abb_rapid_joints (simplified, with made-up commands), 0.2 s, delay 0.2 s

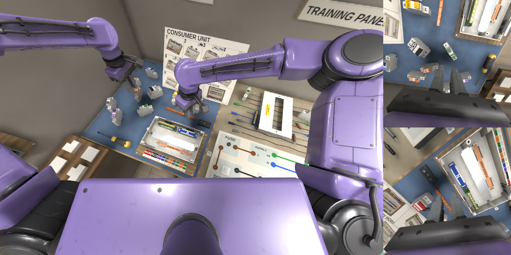R joints 114 17 69 105 -46 -85 58, 418 8 141, 0 1 -100, -73 69 0, 21. L joints 145 31 24 98 -23 -74 117, 520 261 187, 0 0 -100, -93 36 0, 19. Torso joints 771. Base. Head 0 64. Camera 112 -1 615, 44 0 -90, -1 -100 0
T_ROB_R: MoveAbsJ [113.9,17.1,69.1,104.6,-45.7,-85.4,58.5], v10, fine, tool0;
T_ROB_R: g_MoveTo 20.7;
T_ROB_L: MoveAbsJ [144.9,31.1,23.5,98.3,-23.1,-74.3,117.2], v10, fine, tool0;
T_ROB_L: g_MoveTo 18.7;
Set_torso [770.6];
Set_base [0.0,0.0,0.0];
Set_head [-0.3,63.9];

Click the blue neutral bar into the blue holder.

T_ROB_R: MoveAbsJ [120.7,36.6,60.0,115.4,-47.3,-84.2,71.0], v400, fine, tool0;
T_ROB_L: MoveAbsJ [145.0,31.1,23.5,98.3,-23.0,-74.3,117.2], v10, fine, tool0;
Set_torso [769.8];
